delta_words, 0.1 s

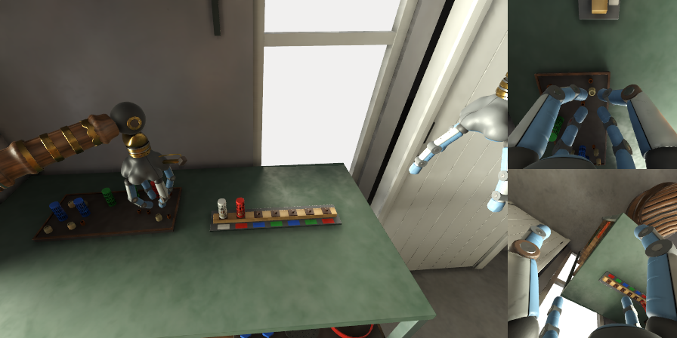R 498 355 457, 0 100 0, -99 0 10, 195, tips 0 -110 179, 109 0 179, 0 109 179, -109 0 179. L -314 557 571, 1 100 0, 75 -1 -66, 35, tips 0 27 179, 27 0 179, 0 -27 179, -27 0 179. Base. Camera 668, 0 61 79, 100 0 0

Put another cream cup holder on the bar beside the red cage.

R right 0 tipaway 0r500500500 L left 13 down 3 tipaway 0t500500500m499501499r500500500 B500500500
